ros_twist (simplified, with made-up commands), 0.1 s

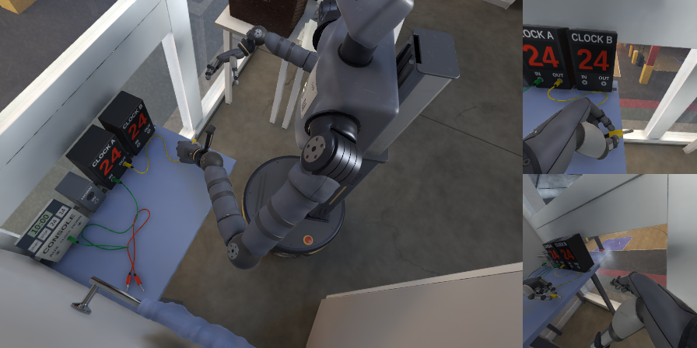R 417 -269 91, 5 81 -58, 100 -7 0, 96, tips 15 -12 123, 21 106 124, 4 106 125, -13 107 122, -28 104 102. L 476 11 40, 2 -64 -77, -100 -3 0, 1, tips 16 -35 124, 16 -57 125, 7 -45 62, -10 -43 55, -22 -42 51. Base. Camera 232 559 1052, -2 -42 -91, -99 -14 9

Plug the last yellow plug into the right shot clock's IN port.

right_twist: {linear: {x: 0.000, y: 0.000, z: 0.000}, angular: {x: 0.00, y: 0.00, z: 0.00}}
right_gripper: {position: 0.096}
right_thumb: {thumb_x: 0.000, thumb_y: 0.000, thumb_z: 0.000}
right_index: {index_x: 0.000, index_y: 0.000, index_z: 0.000}
right_middle: {middle_x: 0.000, middle_y: 0.000, middle_z: 0.000}
right_ring: {ring_x: 0.000, ring_y: 0.000, ring_z: 0.000}
right_little: {little_x: 0.000, little_y: 0.000, little_z: 0.000}
left_twist: {linear: {x: 0.034, y: 0.021, z: 0.008}, angular: {x: 0.00, y: 0.00, z: 0.25}}
left_gripper: {position: 0.000}
left_thumb: {thumb_x: 0.006, thumb_y: -0.011, thumb_z: 0.002}
left_index: {index_x: -0.001, index_y: 0.011, index_z: -0.006}
left_middle: {middle_x: 0.000, middle_y: 0.000, middle_z: 0.000}
left_ring: {ring_x: 0.000, ring_y: 0.000, ring_z: 0.000}
left_little: {little_x: 0.000, little_y: 0.000, little_z: 0.000}
cmd_vel: {linear: {x: 0.000, y: 0.000}, angular: {z: 0.00}}
